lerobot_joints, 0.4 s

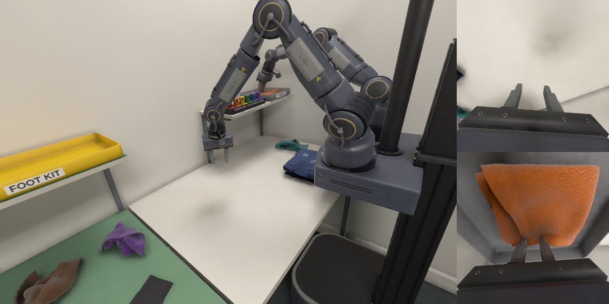R joints -6 48 -24 50 3 57 -12, 709 -309 353, 42 0 -91, 0 100 0, 26. L joints 0 33 -29 102 18 35 -78, 478 334 193, 20 -16 -97, 63 78 0, 44. Torso joints 551. Base. Camera -83 854 563, 64 -65 -41, -74 -66 -9
{"right_j1.pos": -5.7, "right_j2.pos": 47.6, "right_j3.pos": -23.9, "right_j4.pos": 49.9, "right_j5.pos": 3.0, "right_j6.pos": 56.6, "right_j7.pos": -11.9, "right_grip.pos": 23, "left_j1.pos": 0.0, "left_j2.pos": 32.9, "left_j3.pos": -29.1, "left_j4.pos": 102.2, "left_j5.pos": 18.3, "left_j6.pos": 34.6, "left_j7.pos": -78.0, "left_grip.pos": 40, "t1.pos": 550.7, "forward.pos": 0.0, "left.pos": 0.0, "turn_left.pos": 0.0}

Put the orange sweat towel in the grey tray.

{"right_j1.pos": -5.1, "right_j2.pos": 47.5, "right_j3.pos": -23.8, "right_j4.pos": 50.1, "right_j5.pos": 2.9, "right_j6.pos": 56.3, "right_j7.pos": -12.5, "right_grip.pos": 7, "left_j1.pos": -0.1, "left_j2.pos": 32.9, "left_j3.pos": -29.1, "left_j4.pos": 102.2, "left_j5.pos": 18.3, "left_j6.pos": 34.7, "left_j7.pos": -77.9, "left_grip.pos": 40, "t1.pos": 550.6, "forward.pos": 0.1, "left.pos": -0.1, "turn_left.pos": 0.0}
